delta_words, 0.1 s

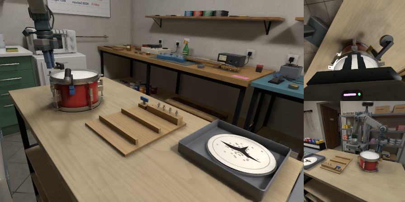R -462 199 875, 6 100 0, 7 0 100, 16. Base. Camera 381, 2 37 93, 100 -6 0

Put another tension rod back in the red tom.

R right 54 up 8 near 12 ccw 1 tipleft 1 B500500500
